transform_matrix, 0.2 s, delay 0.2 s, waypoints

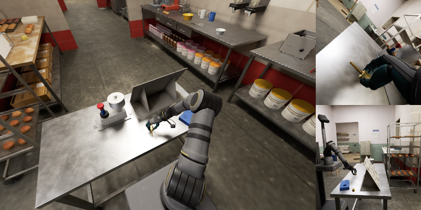R 452 -71 824, 9 21 -97, 37 90 23, 16, tips 13 24 104, 20 53 105, 6 53 105. Base. Head -28 46. Camera 11 120 1551, 61 -33 -72, -47 -88 0
matrix: -0.924 0.371 0.088 0.452 0.382 0.901 0.208 -0.071 -0.002 0.226 -0.974 0.824; gripper: 0.016; thumb: 0.013 0.024 0.104; index: 0.020 0.053 0.105; middle: 0.006 0.053 0.105
base: 0.000 0.000 0.000
head: -0.492 0.810

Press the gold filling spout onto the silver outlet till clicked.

matrix: -0.720 0.689 0.081 0.473 0.693 0.710 0.122 -0.041 0.027 0.144 -0.989 0.869; gripper: 0.003; thumb: 0.015 0.042 0.098; index: 0.019 0.043 0.102; middle: 0.005 0.045 0.101
base: 0.000 0.000 -0.001
